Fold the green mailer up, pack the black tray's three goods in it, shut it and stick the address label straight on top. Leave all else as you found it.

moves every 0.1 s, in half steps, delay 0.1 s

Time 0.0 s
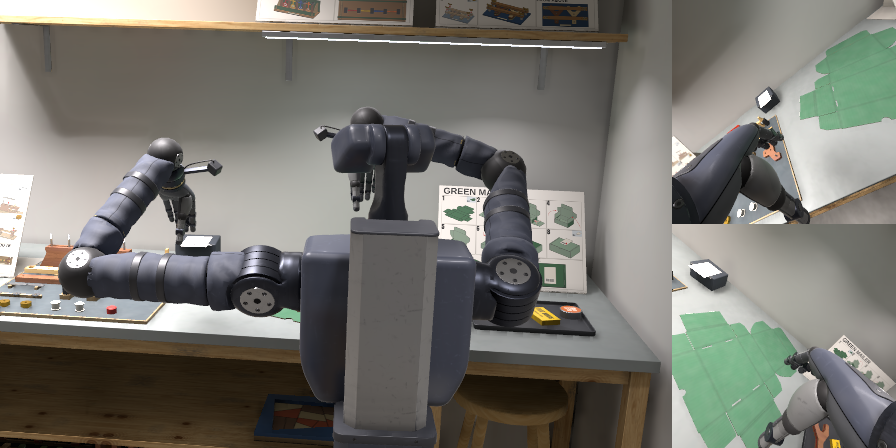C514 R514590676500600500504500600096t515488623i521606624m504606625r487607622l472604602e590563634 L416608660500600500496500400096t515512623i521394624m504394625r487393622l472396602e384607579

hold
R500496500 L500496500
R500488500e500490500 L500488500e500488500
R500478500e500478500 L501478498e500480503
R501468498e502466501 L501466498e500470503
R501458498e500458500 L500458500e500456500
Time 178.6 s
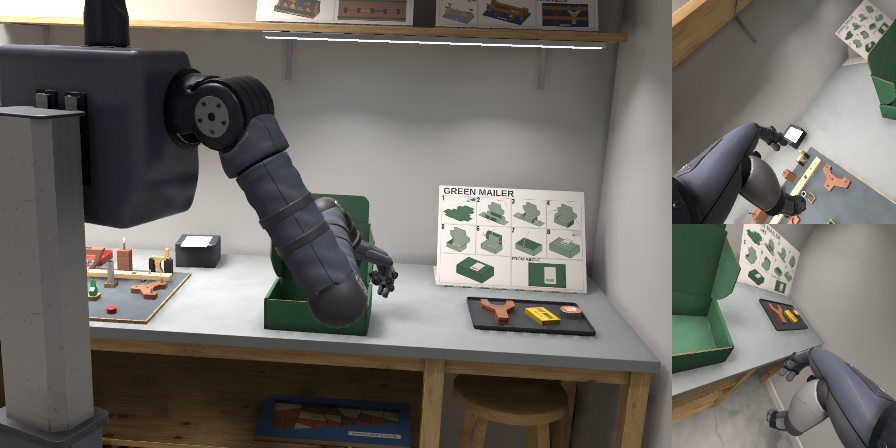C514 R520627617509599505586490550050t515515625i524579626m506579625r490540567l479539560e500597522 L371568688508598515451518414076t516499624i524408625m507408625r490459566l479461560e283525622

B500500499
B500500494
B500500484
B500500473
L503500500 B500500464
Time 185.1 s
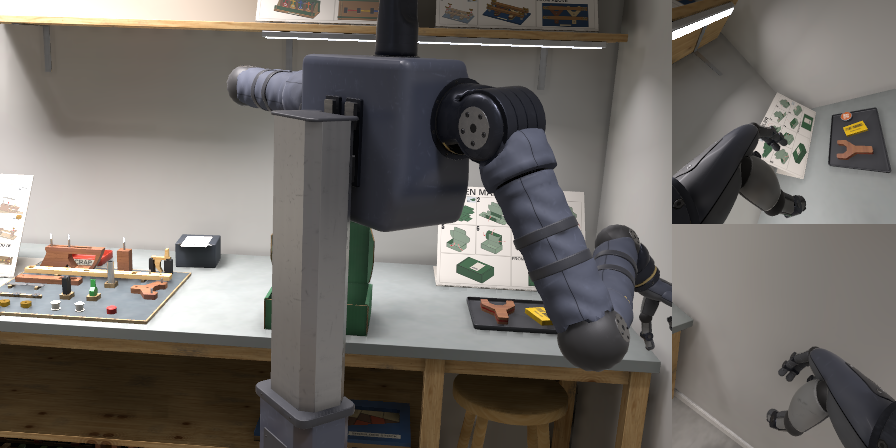C514 R653627564510599500599490504050t515515625i524579626m506579625r490540567l479539560e588597487 L554568696515598510417518447076t516499624i524408625m507408625r490459566l479461560e449525681

B500500584
B500500585
B500500586
B500500586
B500500585
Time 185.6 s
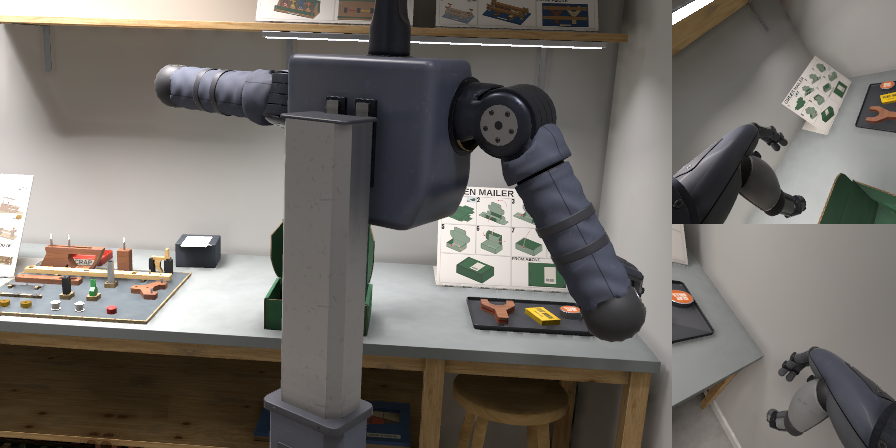C514 R643627607510599503593490535050t515515625i524579626m506579625r490540567l479539560e606597514 L508568702511598514437518424076t516499624i524408625m507408625r490459566l479461560e413525656

B500500584
B500500582
B500500579
B500500576
B500500573
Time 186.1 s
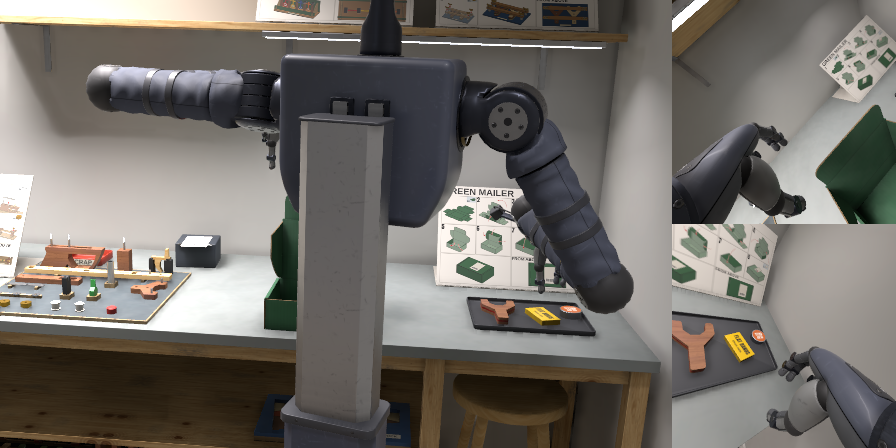C514 R622627645508599506578490561050t515515625i524579626m506579625r490540567l479539560e614597545 L464568694506598516463518409076t516499624i524408625m507408625r490459566l479461560e388525621

B500500570
B500500565
B500500560
L502500501 B500500554
B500500548
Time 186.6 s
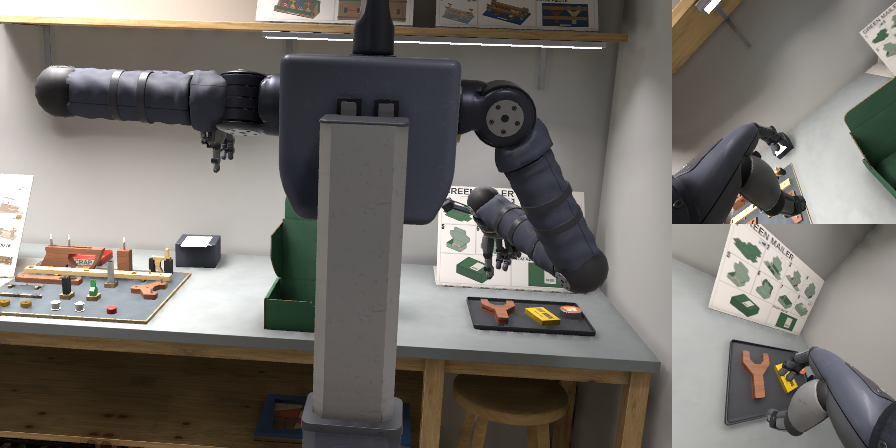C514 R597627669507599508561490579050t515515625i524579626m506579625r490540567l479539560e613597571 L432568678502598517487518402076t516499624i524408625m507408625r490459566l479461560e375525588

R501500498 B500500542
L503498500 B500500536
B500500530
B500500523
L502500501 B500500516
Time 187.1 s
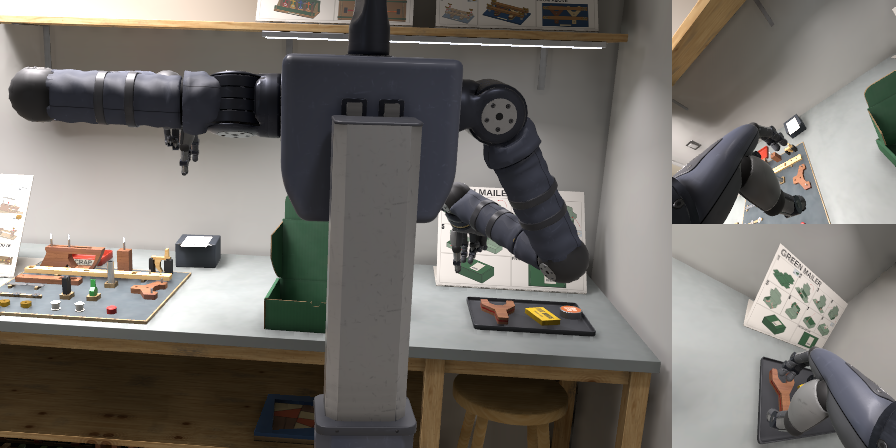C514 R580627680505599509549490586050t515515625i524579626m506579625r490540567l479539560e610597586 L416568666500598518501518402076t516499624i524408625m507408625r490459566l479461560e372525567

R503500500500502500500 L503500503 B500500508
hold
hold
hold
hold
